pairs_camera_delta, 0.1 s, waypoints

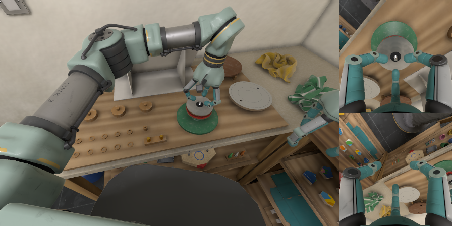R 334 60 351, 0 64 77, -66 -58 49, 72, tips 0 -43 146, 38 22 146, -38 22 146. L 115 -47 540, -7 66 75, -100 -2 -7, 37, tips 0 28 133, 23 -13 133, -22 -12 132. Base. Head 8 50. Camera 1357, 0 -64 -77

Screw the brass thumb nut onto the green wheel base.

R: position x=+0 y=+0 z=+0 rotation rx=+0.1 ry=-0.1 rz=+0.1 grip=+1 thumb thumb_x=+0 thumb_y=+0 thumb_z=+0 index index_x=+0 index_y=+0 index_z=+0 middle middle_x=+0 middle_y=+0 middle_z=+0 | L: position x=+0 y=-8 z=-12 grip=+4 thumb thumb_x=+0 thumb_y=+2 thumb_z=+0 index index_x=+2 index_y=-1 index_z=+0 middle middle_x=-2 middle_y=-2 middle_z=+1 | base forward=+0 left=+0 turn_left=+0.0 | head pan=-0.7 tilt=-0.1
